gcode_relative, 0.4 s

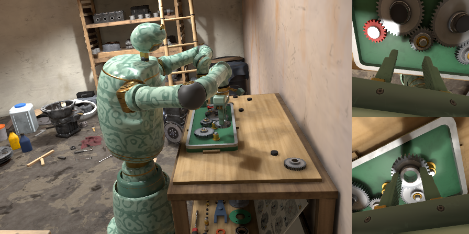R 459 -138 110, -1 0 -100, -20 -98 0, 34. L 373 127 104, 0 0 -100, -10 -100 0, 44. Base. Camera 471 -1356 617, -16 92 -36, 99 13 -11

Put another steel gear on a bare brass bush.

T1 G91 G1 X-27.0 Y-31.1 Z-6.8 A0.1 B0.5 C-3.5 S0.0
T2 G91 G1 X50.9 Y48.9 Z-4.8 A-0.1 B0.2 C1.0 S43.9
